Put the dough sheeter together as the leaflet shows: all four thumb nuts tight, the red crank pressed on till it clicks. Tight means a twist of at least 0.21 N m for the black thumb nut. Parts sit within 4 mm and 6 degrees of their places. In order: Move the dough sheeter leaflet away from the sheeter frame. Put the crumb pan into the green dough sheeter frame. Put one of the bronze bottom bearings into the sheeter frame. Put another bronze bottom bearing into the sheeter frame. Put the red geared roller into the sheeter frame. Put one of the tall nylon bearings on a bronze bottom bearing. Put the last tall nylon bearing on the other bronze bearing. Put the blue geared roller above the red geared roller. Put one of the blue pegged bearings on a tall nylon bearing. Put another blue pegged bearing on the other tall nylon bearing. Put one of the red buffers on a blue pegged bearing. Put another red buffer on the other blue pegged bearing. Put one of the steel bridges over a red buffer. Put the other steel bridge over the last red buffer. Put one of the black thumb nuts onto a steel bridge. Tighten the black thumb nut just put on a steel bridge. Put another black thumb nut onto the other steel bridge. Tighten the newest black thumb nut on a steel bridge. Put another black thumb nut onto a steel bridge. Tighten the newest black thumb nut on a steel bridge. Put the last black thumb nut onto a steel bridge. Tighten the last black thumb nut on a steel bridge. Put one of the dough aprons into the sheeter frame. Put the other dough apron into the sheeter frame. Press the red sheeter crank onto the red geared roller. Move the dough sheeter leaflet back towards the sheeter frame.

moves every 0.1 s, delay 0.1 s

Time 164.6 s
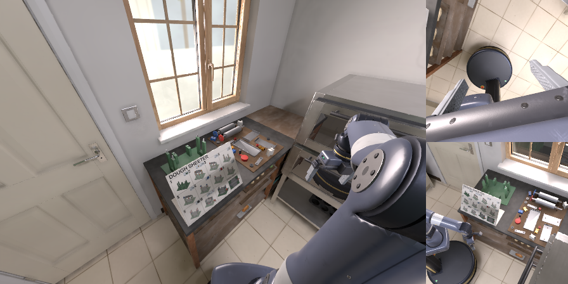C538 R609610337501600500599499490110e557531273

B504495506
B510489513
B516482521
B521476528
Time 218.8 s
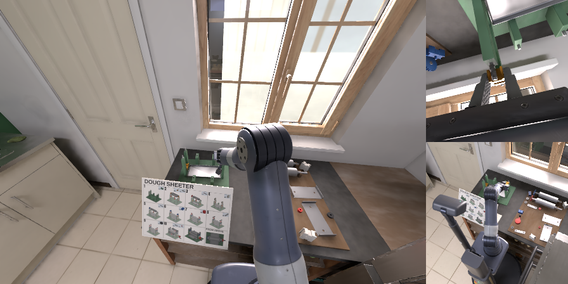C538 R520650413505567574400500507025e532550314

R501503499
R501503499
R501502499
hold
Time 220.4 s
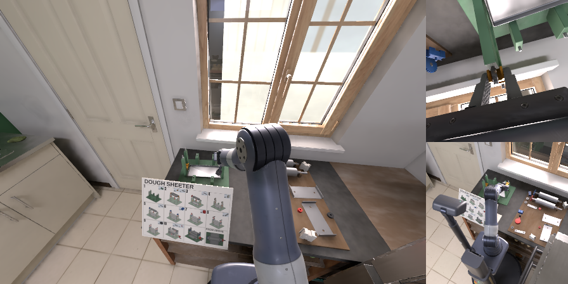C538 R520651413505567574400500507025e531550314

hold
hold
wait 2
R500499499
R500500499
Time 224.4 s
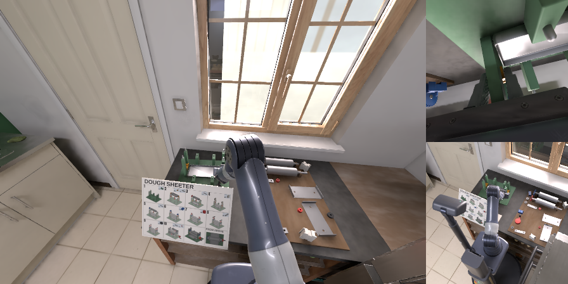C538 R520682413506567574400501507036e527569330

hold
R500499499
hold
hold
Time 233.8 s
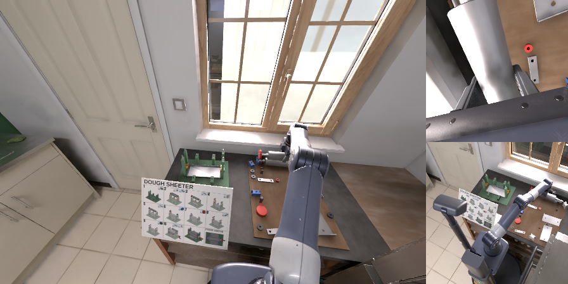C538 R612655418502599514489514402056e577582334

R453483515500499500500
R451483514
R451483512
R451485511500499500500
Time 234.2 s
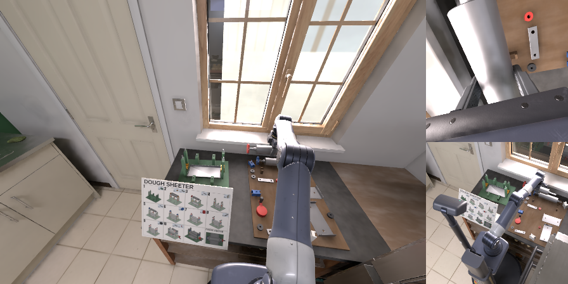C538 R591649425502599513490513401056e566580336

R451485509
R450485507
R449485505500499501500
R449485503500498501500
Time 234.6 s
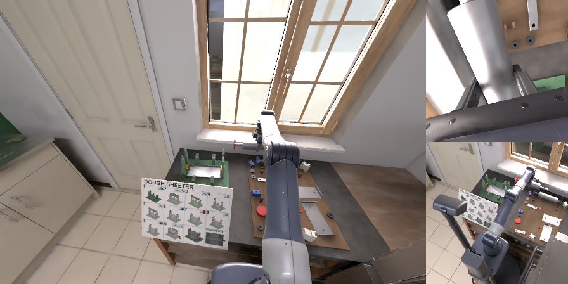C538 R569644429502599513491513401056e555579338

R449486502
R449487500501499500500
R449488498
R449488495
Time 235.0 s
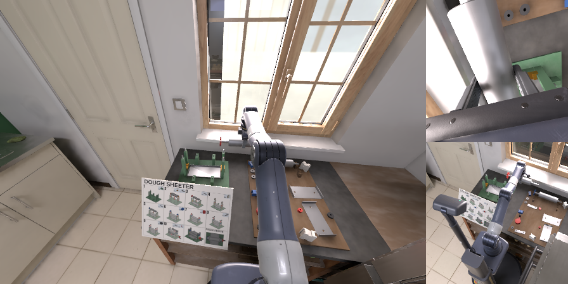C538 R547639430501599514492514401056e544577337

R450489494500499500500
R449489493
R450490491
R450491488501499501500
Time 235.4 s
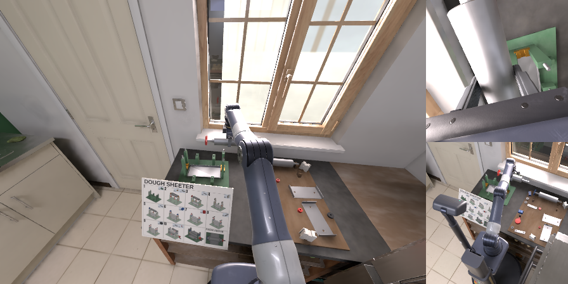C538 R524636428502599513493513401056e534576336

R450492486
R451493485
R454495484500499500500
R458500484
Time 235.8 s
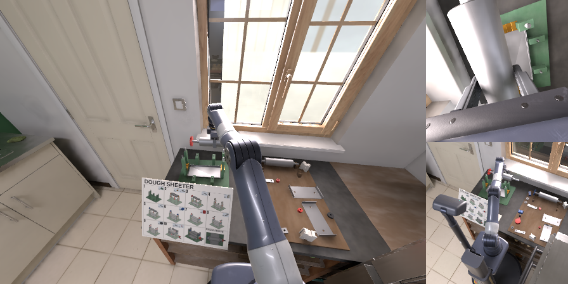C538 R502634423501599514494514401056e523574332

R465508486
R476519489
R488526493
R496530497
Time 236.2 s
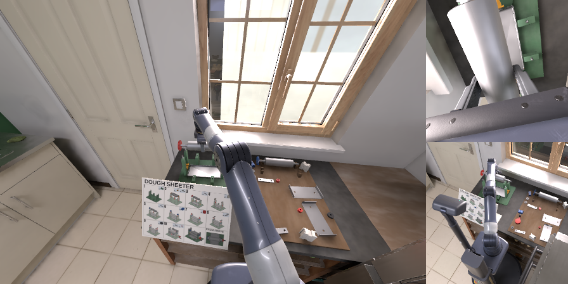C538 R489641418501599514495514401056e518574331

R500530498
R501529498
R501527499
R501526499
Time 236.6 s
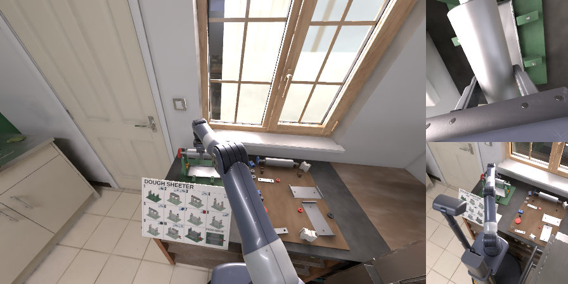C538 R488656418501599514495514401056e517578333

R502526499
R501526498
R501525498
R501522499
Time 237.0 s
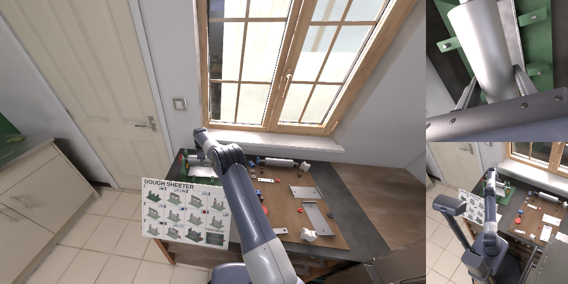C538 R488670418501599514495514401056e516584335

R501516499
R501509499
R501503498
hold
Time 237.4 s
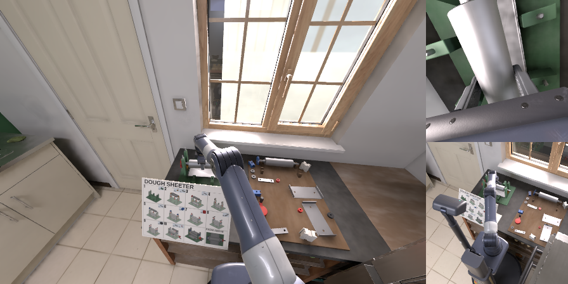C538 R488677418501599514495514401056e516587336

hold
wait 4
R502495499
hold
R501496499
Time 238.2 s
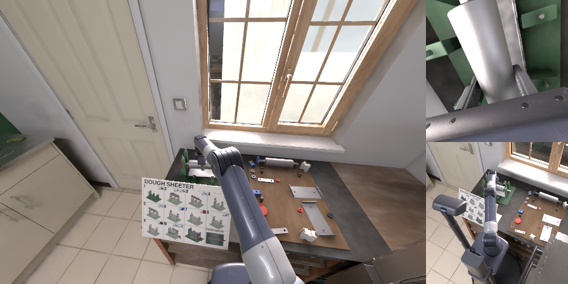C538 R488677418501599514495514401056e516586336

hold
hold
R502497499
R502499500501501501500
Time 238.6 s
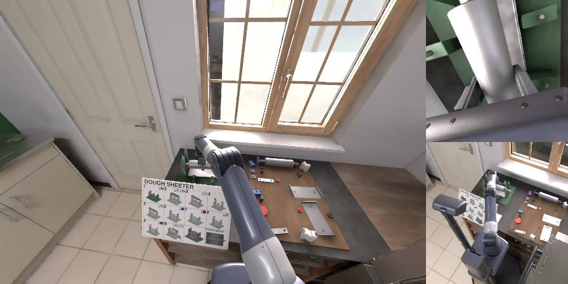C538 R488677418501599514495514401056e516587336

R502501500
R501501499
R501501499
R501501499
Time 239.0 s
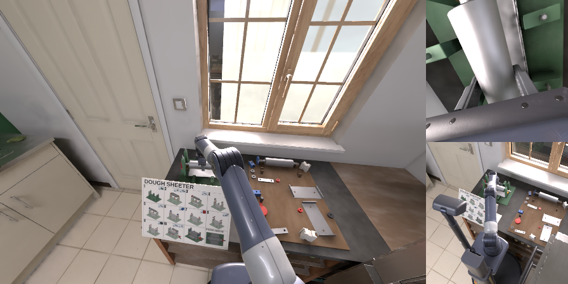C538 R489679418500599515494515401056e516588337

R501502499
R501502499
R501502499
R501503499
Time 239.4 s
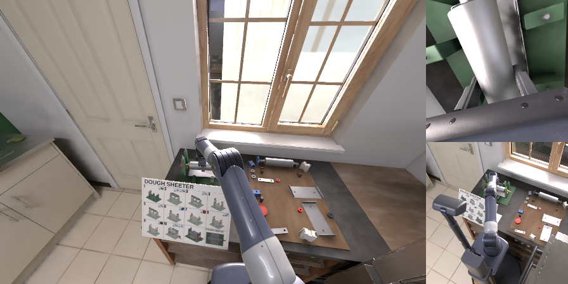C538 R489681419499599515494515401056e516589337

hold
R501496499500500500500
hold
hold
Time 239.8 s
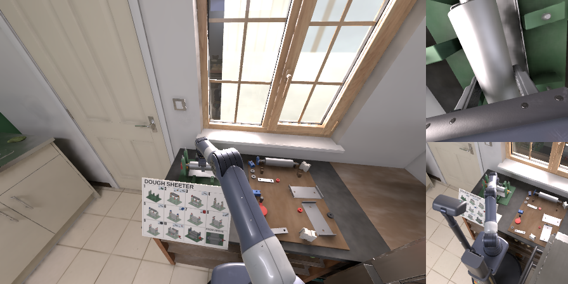C538 R489681419499599515494515401056e516589337

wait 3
R501497499500500499500
R501498498
R501500498
R501501499
hold
R501496499500500500500
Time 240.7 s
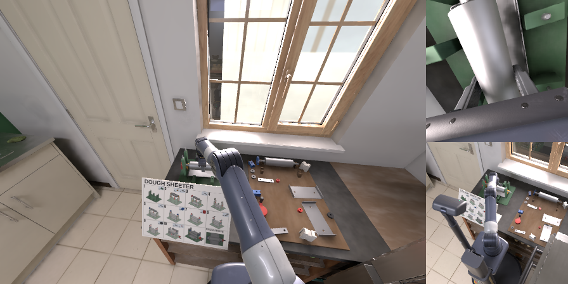C538 R488682419499599515494515401056e516589338

hold
hold
hold
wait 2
R501496499500500499500
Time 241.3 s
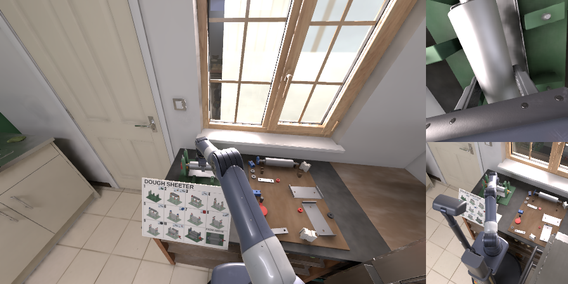C538 R489681418499599515494515401056e516589337

R502497498
R502497498
R502499499
R501500499
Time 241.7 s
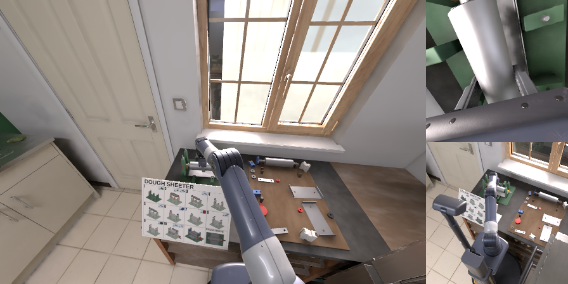C538 R489682418501599514494514401056e516589337

R501500499
R500501499
hold
R501496499500500500500
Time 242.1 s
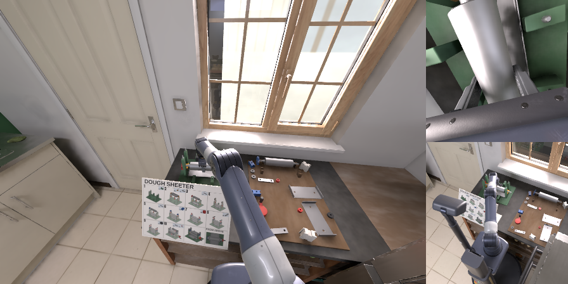C538 R489682419501599515494515401056e516590338

hold
hold
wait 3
R500499499501500501510
R500499499501500501508
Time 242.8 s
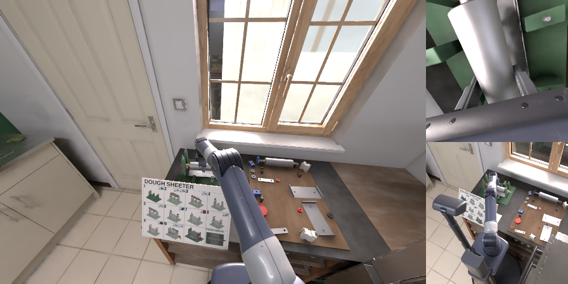C538 R489682418501599514494515401056e516589337

hold
hold
hold
hold
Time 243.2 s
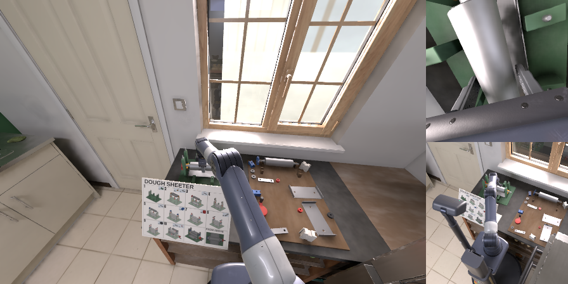C538 R489682419500599515494515401064e516589338

hold
R501495498
R501489497
R501478497
R501466497
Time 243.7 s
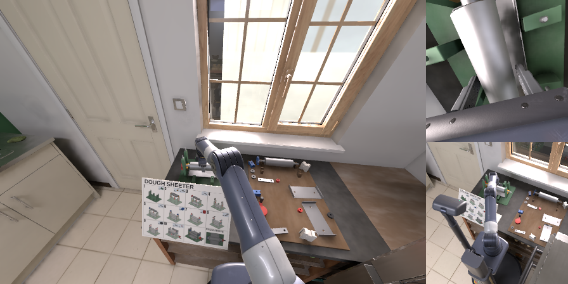C538 R489678418500599515494515401064e516586336

R500452497
R501444497
R504440498499499499500
R510443498499497498500
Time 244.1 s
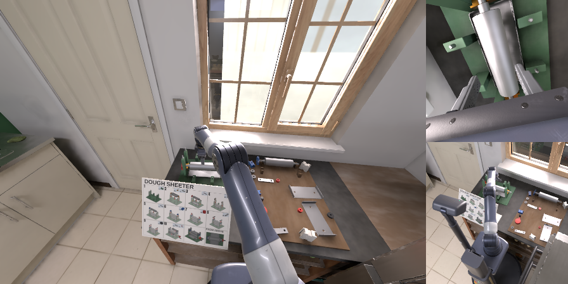C538 R490655417501599515495515401064e518575332

R523454497499493495500
R537468495498489492500
R553484492497484489500
R562496489495479487500
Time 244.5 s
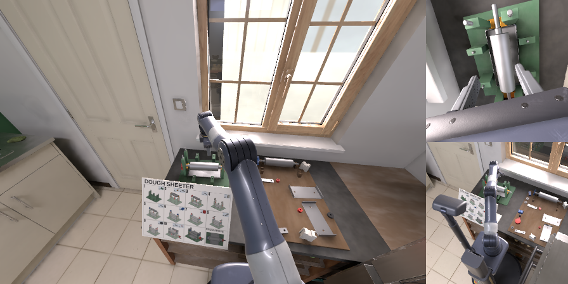C538 R505641415510599513513512402064e524567328

R567501485494477486500
R567503482492477486500
R567504478491476486500
R566506475489475487500
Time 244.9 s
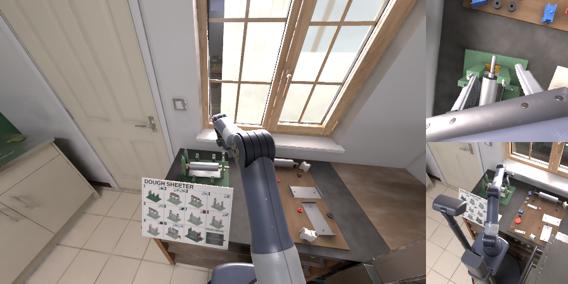C538 R533642408526596508547495412064e533559324

R563507472487475488500
R562509469486474489500
R560510466485474490500
R558510463483474490500
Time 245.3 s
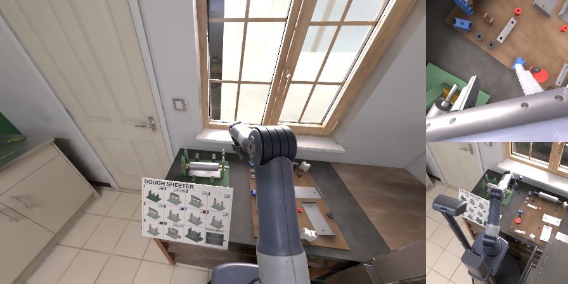C538 R560646396540592502574469440064e542553320

R554512460482473491500
R552513457480473492500
R549514455479473494500
R546516452477472495500
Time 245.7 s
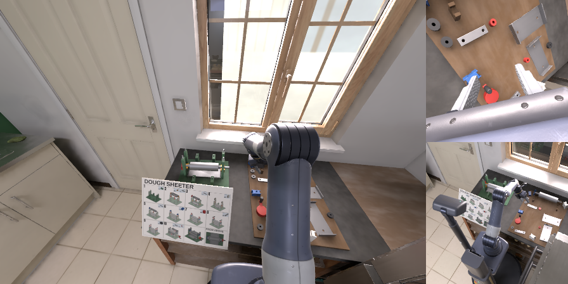C538 R583652378551586495585448486064e549549315

R543518449476471496500
R540518447475471498500
R535519446474471499500
R531521443473471500500
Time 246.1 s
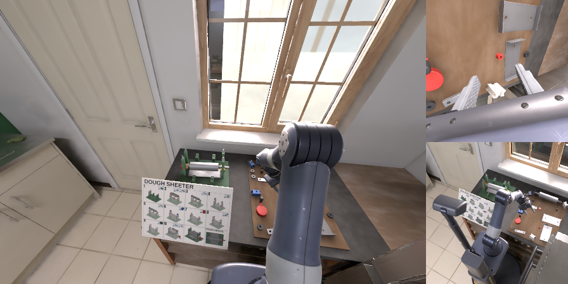C538 R601661355559580488576451542064e556547311

R526522442472470502500
R521521442472471504500
R516520446474473505500
R512519452477476505500
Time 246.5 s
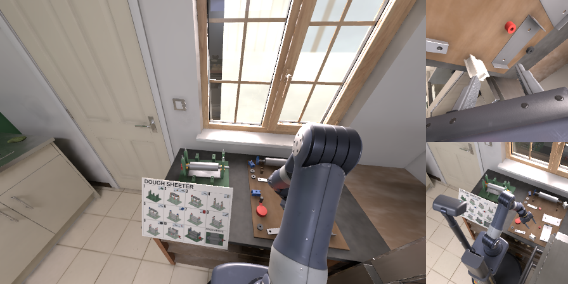C538 R610670331562577482548481586064e564548310

R507513465483483504500
R504508478489490502500
R501504489495495501500
R500501497
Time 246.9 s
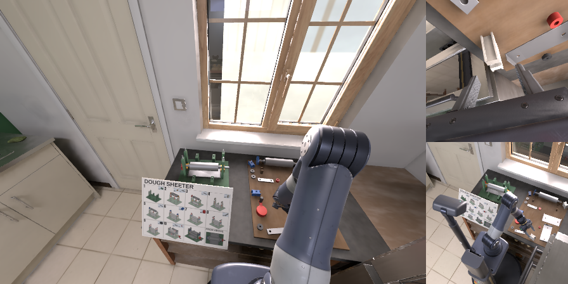C538 R613675320562576480532500595064e567549311

hold
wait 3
R500501500
hold
R499500500
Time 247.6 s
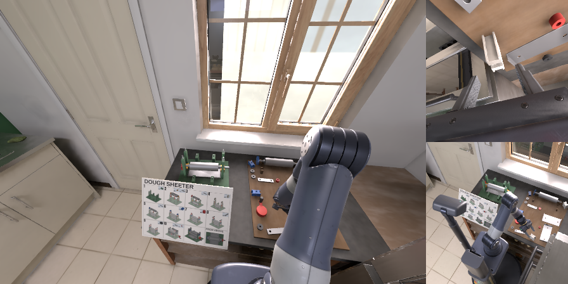C538 R613675320562576479532499595064e567549311

hold
R500500500
R501500500500500500471
hold
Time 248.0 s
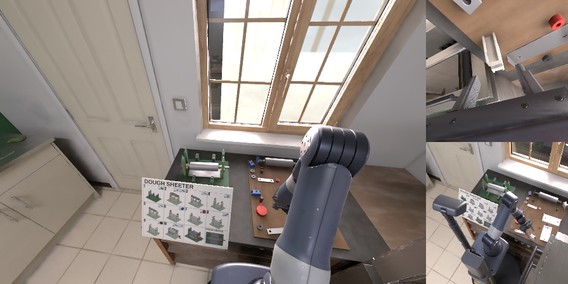C538 R612675320562576480532499595064e567549311

hold
hold
hold
hold
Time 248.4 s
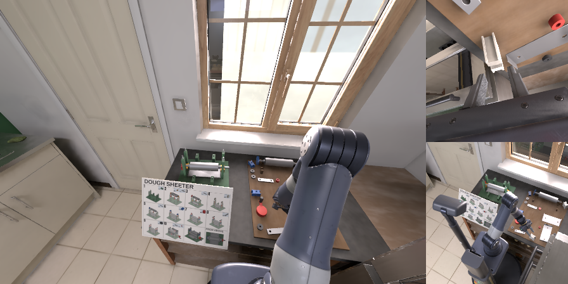C538 R613675320562576479532499595035e567549311

hold
R499503499
R499506500
R499511500
R499515500499501500500
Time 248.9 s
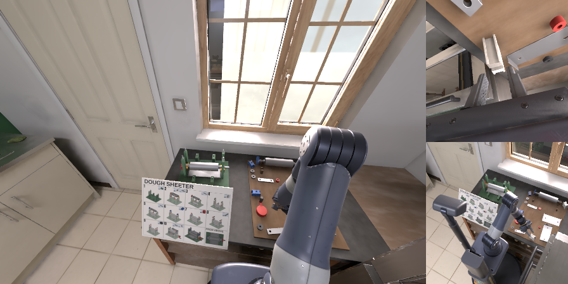C538 R612677320562576479532499595035e568552313

R499517500
R500515500500500500500
R500511499
R500506499
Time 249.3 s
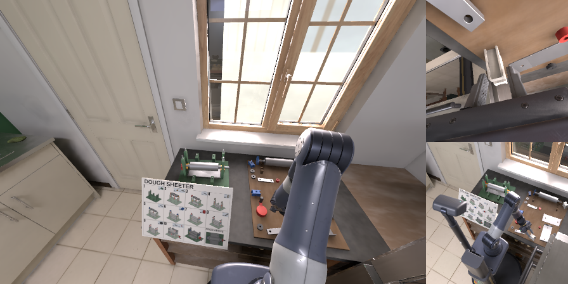C538 R612684320562575478532500595035e570557319

hold
hold
hold
R500500499500500500478
hold
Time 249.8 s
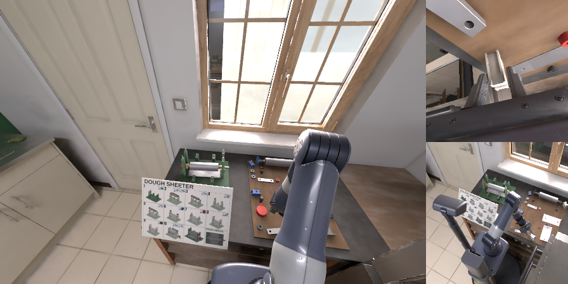C538 R612685321562575479532500595035e570558319

hold
hold
hold
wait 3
R500497500
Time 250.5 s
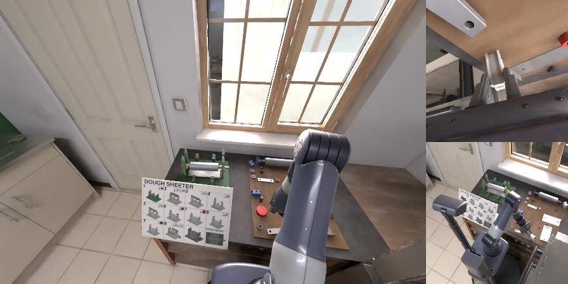C538 R612685320562575478532500595025e570558319

R500494501
R498488508500498500500
R496480518500495500500
R492475532500491500500
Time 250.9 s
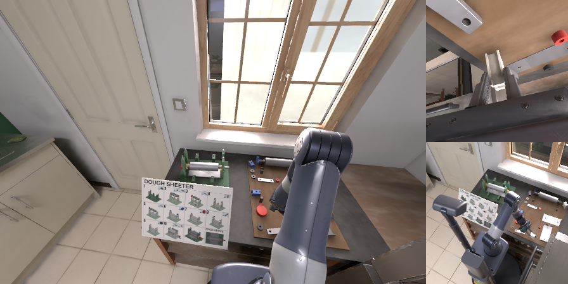C538 R611680324563575481529501596025e567554316

R487472545500487501500
R482472553499485501500
R478472557499484501500
R475473556500483501500
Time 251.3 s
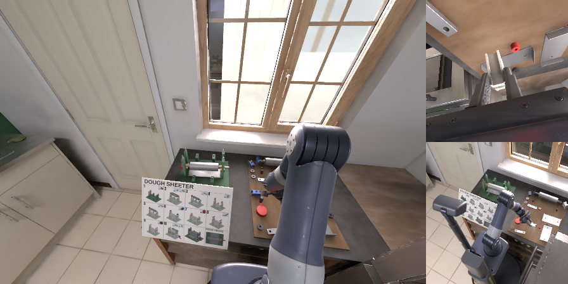C538 R603668347565576493508502600025e557548313

R472473555500483501500
R467474554500483501500
R463475552500483501500
R460475550500483502500
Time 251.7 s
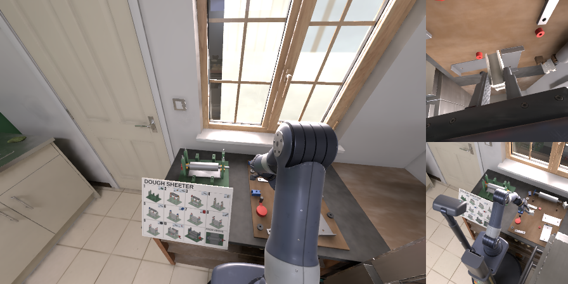C538 R589656371563577509482503598025e549546311

R458476547500483502500
R455478545500483501500
R452479542500483501500
R448479540500483501500
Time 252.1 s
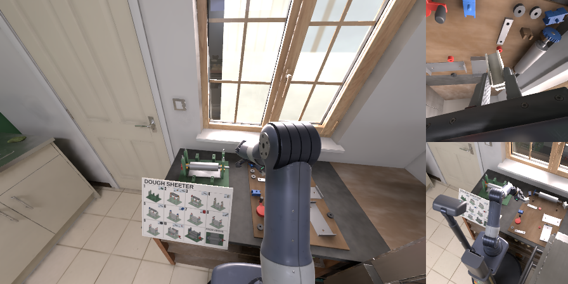C538 R569646391557578524458503591025e541547311

R446480537501483501500
R444482534501482501500
R442483531501482501500
R440484528501482501500
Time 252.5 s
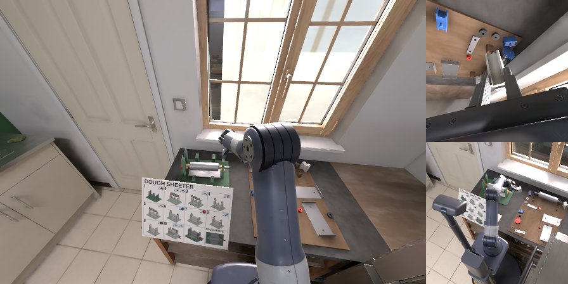C538 R544638406548579538436502576025e532549313

R438485524501482501500
R436486521501482500500
R436488517501482500500
R435489513501482501500
